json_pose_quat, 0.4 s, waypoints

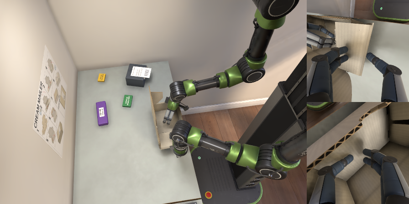R 407 -183 27, 33 39 -86, 34 80 49, 22, tips 0 -19 144, 12 20 147, -12 20 146. L 398 -18 82, 4 -50 -87, -7 86 -50, 43, tips 0 29 145, 12 -31 146, -12 -30 147. Base. Camera 549 434 1180, -6 -54 -84, -99 13 -1
{"right": {"position": [0.407, -0.183, 0.027], "rotation": [0.122, 0.209, 0.942, 0.234], "gripper": 0.022, "thumb": [0.000, -0.019, 0.144], "index": [0.012, 0.020, 0.147], "middle": [-0.012, 0.020, 0.146]}, "left": {"position": [0.398, -0.018, 0.082], "rotation": [0.009, -0.039, 0.966, -0.257], "gripper": 0.043, "thumb": [0.000, 0.029, 0.145], "index": [0.012, -0.031, 0.146], "middle": [-0.012, -0.030, 0.147]}, "base": [0.000, 0.000, 0.000]}

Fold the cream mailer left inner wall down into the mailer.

{"right": {"position": [0.403, -0.181, 0.012], "rotation": [0.118, 0.212, 0.941, 0.237], "gripper": 0.055, "thumb": [0.000, -0.052, 0.148], "index": [0.012, 0.020, 0.146], "middle": [-0.012, 0.021, 0.147]}, "left": {"position": [0.398, -0.018, 0.066], "rotation": [0.009, -0.040, 0.965, -0.258], "gripper": 0.025, "thumb": [0.000, 0.022, 0.144], "index": [0.012, -0.027, 0.146], "middle": [-0.012, -0.027, 0.146]}}
